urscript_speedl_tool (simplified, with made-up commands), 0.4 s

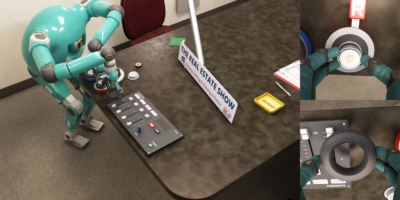R -248 1135 1362, 1 100 0, -55 0 84, 85, tips 0 -55 145, 12 47 146, -12 47 146. L -340 1173 1495, 0 100 0, 54 0 -84, 32, tips 0 26 145, 12 -23 146, -12 -23 146. Base. Camera 1215, -3 66 75, 100 5 0

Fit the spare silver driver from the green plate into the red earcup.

right: speedl(in_tool([0.000, 0.000, 0.000, 0.00, 0.00, 0.00]), a=5)
right: rq_move(114)
right: set_thumb([0.000, 0.000, 0.000])
right: set_index([0.000, 0.000, 0.000])
right: set_middle([0.000, 0.000, 0.000])
left: speedl(in_tool([0.000, 0.001, 0.019, 0.00, 0.00, 0.00]), a=5)
left: rq_move(221)
left: set_thumb([0.000, 0.004, 0.002])
left: set_index([0.000, -0.002, 0.001])
left: set_middle([0.000, -0.002, 0.001])
set_base([0.000, 0.000, 0.000])
